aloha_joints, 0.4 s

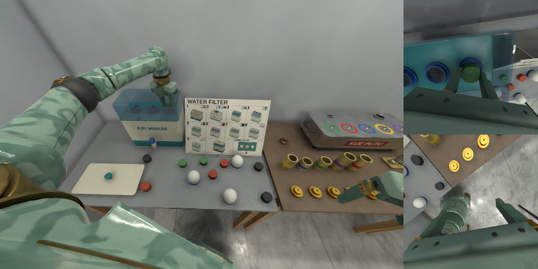R joints 94 72 -88 124 -126 110 -163, 385 -318 270, 0 0 -100, 0 -100 0, 110. L joints 85 48 -76 65 117 -111 53, 574 407 241, 1 -1 -100, 3 -100 1, 41. Torso joints 344. Base. Head 24 48. Camera 136 32 639, 61 27 -74, 41 -91 0
[1.483, 0.846, -1.320, 1.133, 2.042, -1.941, 0.927, 0.37, 1.635, 1.252, -1.530, 2.171, -2.206, 1.916, -2.841, 1.00, 0.344, 0.000, 0.000, 0.000, 0.417, 0.837]

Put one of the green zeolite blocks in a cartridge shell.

[1.469, 0.841, -1.318, 1.124, 2.027, -1.922, 0.914, 0.28, 1.635, 1.252, -1.530, 2.171, -2.206, 1.916, -2.841, 1.00, 0.344, 0.000, 0.000, 0.000, 0.417, 0.837]
